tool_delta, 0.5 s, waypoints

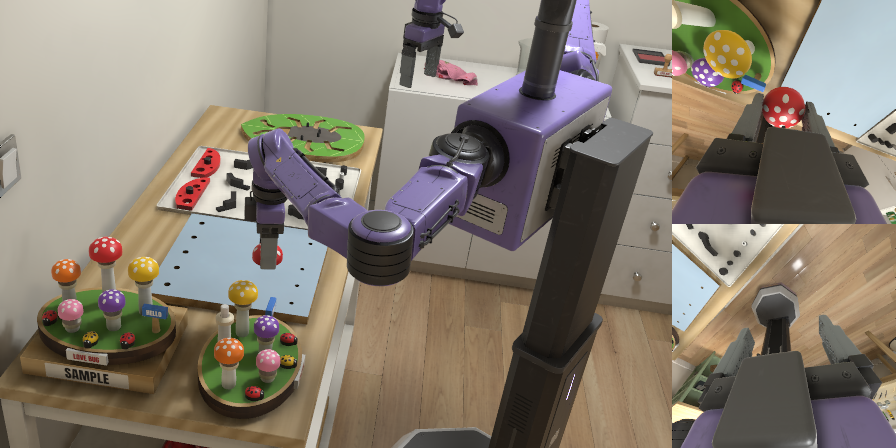R 242 624 1705, 0 100 0, 62 0 79, 94. L -63 821 1226, -1 100 1, -11 -1 99, 57. Camera 983, 4 52 85, 100 -8 0

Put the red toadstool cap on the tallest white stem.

R500499500500500500500 L564379486500500475490
